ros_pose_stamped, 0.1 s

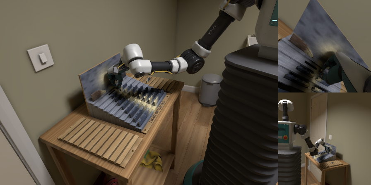R 455 -489 948, -9 -18 -98, 44 -89 12, 4, tips 14 33 125, 16 59 125, 7 44 70, -10 42 62, -22 40 56. Base. Camera 750 222 1354, -44 -74 -52, -84 54 -6
pose: {position: {x: 0.4553, y: -0.4894, z: 0.9482}, orientation: {x: 0.970, y: 0.221, z: -0.066, w: 0.076}}
gripper: {position: 0.0036}
thumb: {thumb_x: 0.0141, thumb_y: 0.0330, thumb_z: 0.1247}
index: {index_x: 0.0157, index_y: 0.0594, index_z: 0.1250}
middle: {middle_x: 0.0068, middle_y: 0.0440, middle_z: 0.0698}
ring: {ring_x: -0.0096, ring_y: 0.0415, ring_z: 0.0617}
little: {little_x: -0.0215, little_y: 0.0396, little_z: 0.0562}
base: {forward: 0.0000, left: 0.0000, turn_left: 0.000}

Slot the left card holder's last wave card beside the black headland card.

pose: {position: {x: 0.4551, y: -0.4899, z: 0.9484}, orientation: {x: 0.970, y: 0.221, z: -0.066, w: 0.076}}
gripper: {position: 0.0054}
thumb: {thumb_x: 0.0150, thumb_y: 0.0325, thumb_z: 0.1247}
index: {index_x: 0.0152, index_y: 0.0628, index_z: 0.1253}
middle: {middle_x: 0.0058, middle_y: 0.0432, middle_z: 0.0732}
ring: {ring_x: -0.0096, ring_y: 0.0415, ring_z: 0.0637}
little: {little_x: -0.0206, little_y: 0.0389, little_z: 0.0575}
